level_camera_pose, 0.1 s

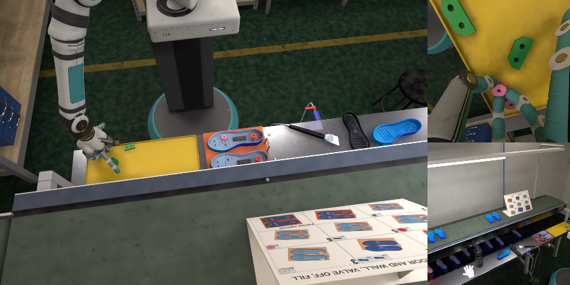R -446 1017 451, 0 100 0, -91 0 -41, 19, tips 0 -17 146, 110 -35 132, 10 15 146, -11 14 146, -110 -36 132. Base. Camera 1035, 0 90 43, 100 0 0
R388754363500600500409500459019t500500500i500500500m500500500r500500500l500500500 B500500500

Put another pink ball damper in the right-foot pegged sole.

R389750363500600500409500459004t500503499i497501503m498497499r501498499l504501503
